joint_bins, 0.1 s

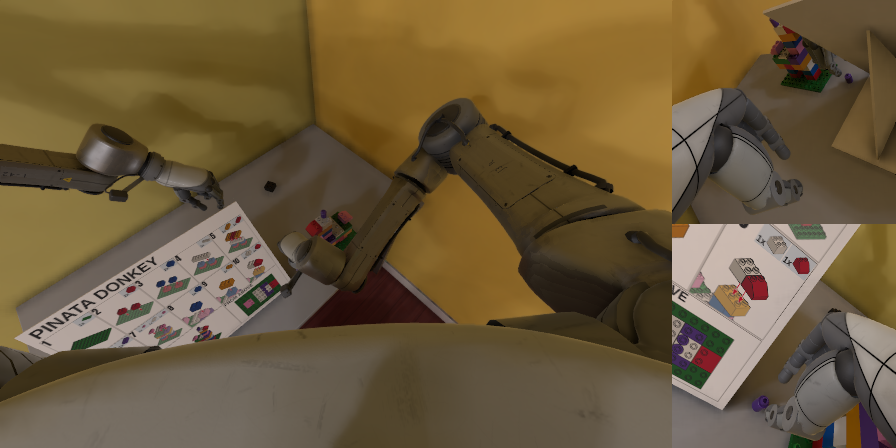R joints 74 18 -121 122 8 -73 115, 376 93 61, 0 0 -100, 81 58 -1, 15, tips 15 28 134, 16 72 136, 7 47 81, -11 44 71. L joints 84 77 -128 101 -17 30 70, 515 311 163, 0 0 -100, -10 99 0, 14, tips 15 -29 134, 17 -72 136, 7 -47 80, -11 -44 71. Torso joints 790. Base. Camera 122 -2 712, 49 -4 -87, -7 -100 0

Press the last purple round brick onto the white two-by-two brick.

126 126 126 123 125 131 129 37 128 128 128 128 128 128 128 128 128 128 128 128 127 128 128 128 128 128 128 34 128 128 128 128 128 128 128 128 128 128 128 128 129 128 128 128
